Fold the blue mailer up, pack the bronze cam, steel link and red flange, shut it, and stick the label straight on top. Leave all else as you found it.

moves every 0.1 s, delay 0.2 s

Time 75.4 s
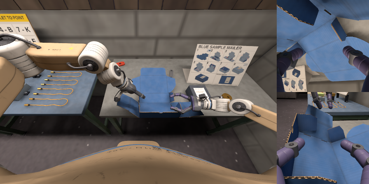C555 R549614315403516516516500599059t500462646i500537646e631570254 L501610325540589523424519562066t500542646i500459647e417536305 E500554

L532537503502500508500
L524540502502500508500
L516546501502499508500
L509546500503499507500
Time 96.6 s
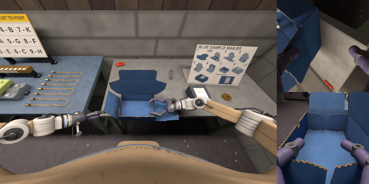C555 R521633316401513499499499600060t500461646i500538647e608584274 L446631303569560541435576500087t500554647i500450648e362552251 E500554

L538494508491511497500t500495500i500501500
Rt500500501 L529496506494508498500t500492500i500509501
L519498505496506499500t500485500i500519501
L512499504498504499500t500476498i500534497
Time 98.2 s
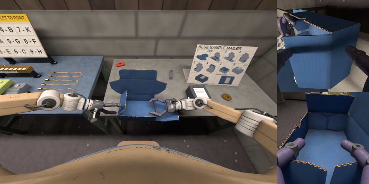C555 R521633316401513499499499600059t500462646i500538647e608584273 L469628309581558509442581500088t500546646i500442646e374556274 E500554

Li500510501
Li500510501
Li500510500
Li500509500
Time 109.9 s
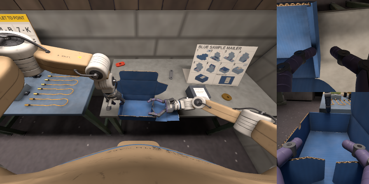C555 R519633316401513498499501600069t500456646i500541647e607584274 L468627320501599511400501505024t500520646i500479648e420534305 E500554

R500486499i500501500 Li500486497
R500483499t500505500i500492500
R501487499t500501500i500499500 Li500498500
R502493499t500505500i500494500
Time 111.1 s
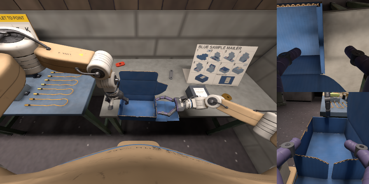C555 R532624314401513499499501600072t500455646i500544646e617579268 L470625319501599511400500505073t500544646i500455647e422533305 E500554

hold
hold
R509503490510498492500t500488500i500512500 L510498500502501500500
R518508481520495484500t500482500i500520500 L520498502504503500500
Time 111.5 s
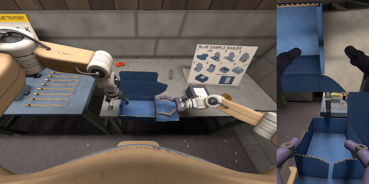C555 R532624314401512499499502600072t500455646i500544646e617579268 L470625319501599511400500504073t500544646i500455647e422533305 E500554

R522509478523494482500t500484500 L525498502504504500500
R522508480523493481500t500490500 L524498503504504499500
R523508480523493480500 L519499503504503499500
R522507481523494481500t500499500 L514500502504503499500
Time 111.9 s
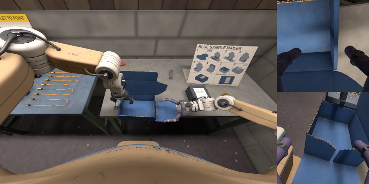C555 R539629307406534499490475596108t500438646i500562647e625573264 L478625320501599515400500509073t500545646i500455647e428533306 E500554

R523506482523494482500 L513501501504503499500
R524505483523493481500 L512501501503502499500
R524504483523493481500 L509502501502501500500
R523504484523494481500 L506502500502501500500
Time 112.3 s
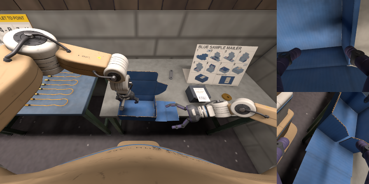C555 R550633299419558507471449581112t500435646i500564646e634563256 L486625322503598520401500513073t500545646i500455647e435534306 E500554

R520505486521495482500 L504503500
R516507489520495484500 L503504500501501499500
R513512491520495484500 L503507500
R511516492521495483500 L503509501
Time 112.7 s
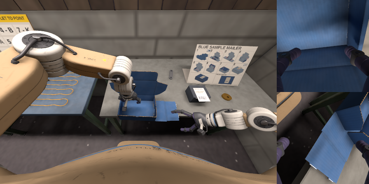C555 R560636294436573523448437558112t500436646i500564646e639554247 L488627323503597522401500514073t500545646i500455647e438535306 E500554

R510518492522494482500 L502511501
R509519493523494482500 L502512501
R508520493524494481500e494523492 L502517500
R508519492524495481500 L501521501
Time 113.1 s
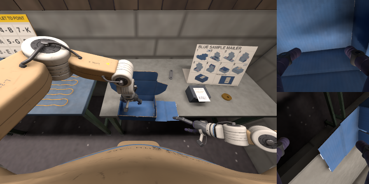C555 R566643292452577542428438532112t500436646i500564646e640554242 L490632324504597522401500515073t500545646i500455647e440538305 E500554

R509519493522498483500 L501523501
R510522495520501485500 L501523501e508514497
R511531497519509488500 L500520500
R511537498517516492500 L499515499
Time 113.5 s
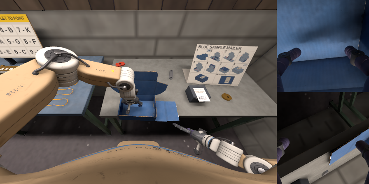C555 R571652289468571563412453509112t500435646i500564646e636566238 L491641325504597522401500515073t500545646i500455647e442545304 E500554

R507523506510512496500 L499512499
R502508516504506498500 L499512499
R500500522 L498509499
R499497521500500500500
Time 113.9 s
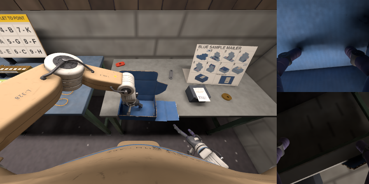C555 R576663292485560579410460514112t500435646i500564646e625584231 L491647325504597523401501515072t500545646i500456646e444549304 E500554

R500487514500497502500 Li500499501
R499477507500494505500t500501500 Lt500499501
R497469504499492507500 Li500499501
R496464503498491508500t500501500i500498500
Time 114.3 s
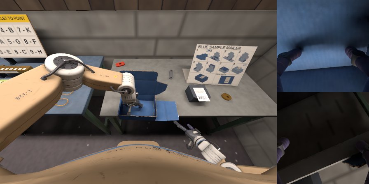C555 R576660299483559579410458512112t500436646i500564646e626583235 L491647325504597523401501515073t500545645i500456646e444549304 E500554

R489464503497492512500t500506501i500491502
R481467503495493517500t500513502i500480503 Lt500499501i500498502
R476470503492492517500t500523501i500466500
R473471504490491515500t500524499i500466497
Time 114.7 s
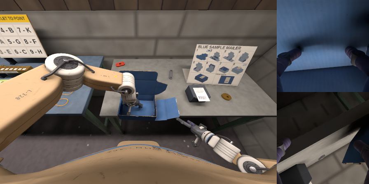C555 R572646301465559573416445504102t500440647i500558648e634569238 L491647326504597523401500515073t500545646i500456646e444549304 E500554

R472474505488489512500t500492498i500515497 Lt500499501
R469474505487487512500t500489499i500526498 Li500498502
R465478505486485511500t500485499i500536497
R461481505485483510500t500499499i500520496 Lt500499501
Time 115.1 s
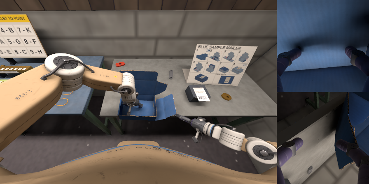C555 R560635302444559558429430503069t500453647i500538648e639559242 L491647325504597523401501515072t500545646i500456646e444549304 E500554

R461485506487484507500t500499500i500514497e490508531 Li500498502
R463490508489487505500t500502500i500500499e487511534
R464494509491489505500i500494501
R467496509492490504500i500492502
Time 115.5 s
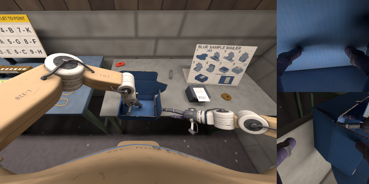C555 R544628304426560532438422502100t500446646i500563644e637560251 L491647325504597523401501515072t500545646i500456646e444549304 E500554

R480497505495494502500i500492502 Li500497502
Ri500494501
R498499500i500495501
hold
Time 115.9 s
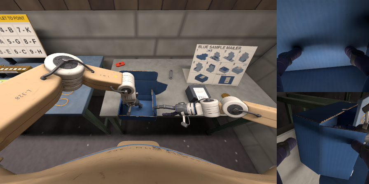C555 R533627306421558518442419503091t500448646i500555646e631565263 L491647325504597523401501515072t500545646i500456647e444549304 E500554

R498499500t500502500i500495501
R494500502499499499500t500506500i500487500
R490500504499497500500t500516499i500473498 Li500496501
R489500505498497500500t500526497i500460493
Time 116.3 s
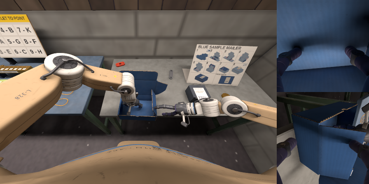C555 R533627307420558518442419503086t500449646i500551647e630565263 L491647325504597523401501515072t500545646i500456647e444549304 E500554

R489501506498498499500t500528495i500460489
R490502506498498496500t500491501i500517502
R489502507499498493500t500490503i500527507
R489501508499499490500t500484502i500543507
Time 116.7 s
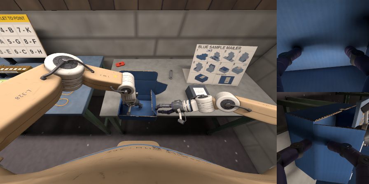C555 R529627309420559513441419503017t500477643i500510639e627567268 L491647325504597523401501515072t500545646i500456647e444549304 E500554

R489502507499499488500t500499500i500525502 Lt500499500
R490504507499500482500t500497500i500519499 Li500496501
R491506507499501476500t500500499i500505500
R492506507500501474500t500503500i500497500
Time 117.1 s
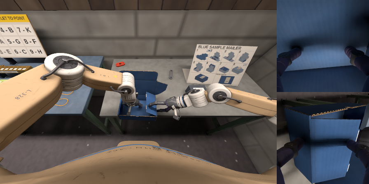C555 R525629312430571510429429503072t500461646i500550647e621567276 L491647325504597523401501515072t500545646i500456646e444549304 E500554

R492506506500501473500t500515498i500475500
R493507505500501473500t500515498i500474499
R494507504500500473500t500510498i500484499e437476536 Lt500500501
R494507504501500476500t500503500i500499500e438472529
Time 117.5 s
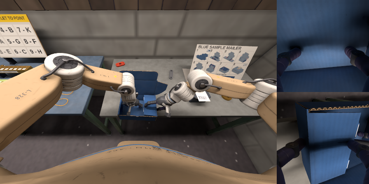C555 R523633315460591510409460504062t500465646i500544647e605563292 L491647325504597523401501515072t500544646i500456646e444549304 E500554

R495509504501500479500i500504500e442475520
R498512502501500484500e454483511
R501513501500500488500t500506500i500496500e467491505 Li500496502
R502511500500500493500t500509499i500493499e480495502
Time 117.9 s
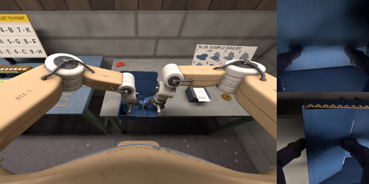C555 R523637316492599510400491504055t500467646i500538646e581553304 L492647325504597523401501515072t500544646i500456646e445549304 E500554

R502509499i500492499e491497501
R503507499t500507499i500492499
R503507499t500508499i500492500
R503507499t500508499i500491499 Lt500501501
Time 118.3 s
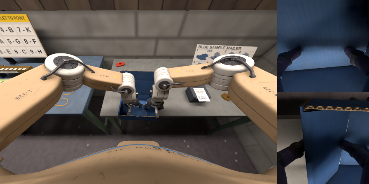C555 R525642316500599510400500504045t500472645i500534645e572550305 L492647325504597523401501515072t500544646i500456647e445549304 E500554

R502506499t500509499i500490499
R502502499t500510498i500490498
R501499499t500511498i500489498
R501497499t500511497i500488497
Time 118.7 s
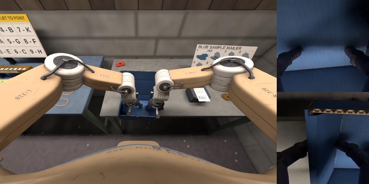C555 R526644316500599510400500504032t500479645i500527645e572551305 L492647325504597523401501515072t500545646i500456647e444549304 E500554

R501496499t500512497i500487497
R500496499t500513496i500487497 Lt500501500
R500495500t500514496i500487497
R501494500t500515495i500484496 Li500495501
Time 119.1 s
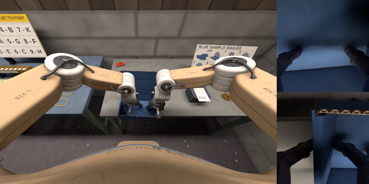C555 R527644316500599510400500504022t500483645i500522644e573551305 L492647325504597523401501515072t500545646i500456647e444549304 E500554

R501494499t500516494i500482494 L498509498500500501500
R501494499t500517493i500479493
Rt500518492i500478491e498491502
R500495500t500519492i500476491
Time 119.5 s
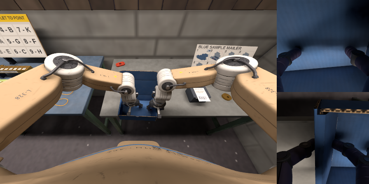C555 R528643316500599510400499504019t500485646i500521646e574550305 L492647325504597523401501515072t500545646i500456646e444549304 E500554

R500495499t500520491i500475490
Ri500474489
Rt500521490i500472488 Lt500501501
Rt500521489i500471487 Li500495501
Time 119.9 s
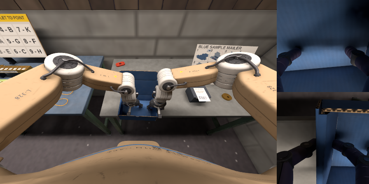C555 R528643316500599510400499504018t500487646i500521646e574548305 L492647325504597523401501515073t500545646i500456646e444549303 E500554

hold
Rt500523488i500470486
Rt500526486i500470485
Rt500527486i500471485
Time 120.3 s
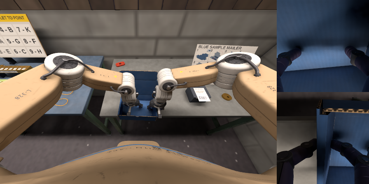C555 R528643316500599510400500504013t500488646i500517645e574548305 L492647325504597523401501515073t500545646i500456646e444549303 E500554

Rt500526485i500477488
Ri500476487
R496495500500500500500t500524487i500479490 Li500494502
Rt500520490i500483493
R496497500t500518491i500487495
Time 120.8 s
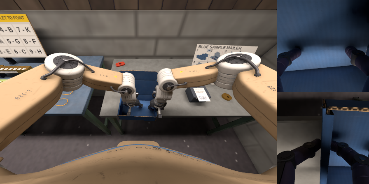C555 R528643316500599510400500504003t500492645i500511644e574548305 L492647325504597523401500515073t500546646i500456646e444549303 E500554

R497500499t500516492i500490496 Lt500499501
R497502499t500515493i500492497
R497503500t500514493i500494498 Lt500499500
R497505500t500513493i500495498
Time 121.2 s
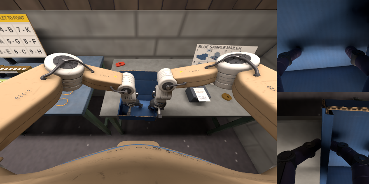C555 R528643316501599510400500504004t500491646i500512645e574548305 L492647325504597523401501515073t500546646i500456647e444549304 E500554

R497506499t500512494i500496498
R497507499i500495499
R496508499t500508497i500496499
R496507499t500503499i500498500
